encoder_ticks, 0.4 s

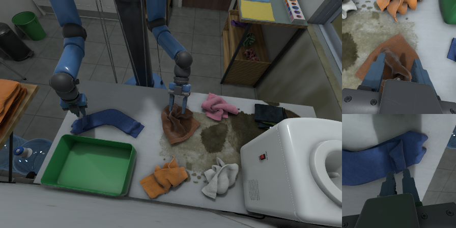R joints -18 17 85 -10 -100 -8, 531 -106 846, 7 -16 -99, 41 -90 17, 16. L joints 32 -14 116 25 -64 -46, 463 358 888, 71 0 -71, -12 -98 -12, 50. Torso joints 712. Base. Camera 824 366 1540, -45 -5 -89, -14 99 2
1839,2239,3013,1934,907,1956,16,2417,1889,3371,2332,1316,1530,50,712,0,0,2048

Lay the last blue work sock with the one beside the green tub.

1876,2250,2974,1964,934,1922,36,2416,1889,3371,2332,1316,1531,50,712,0,0,2048
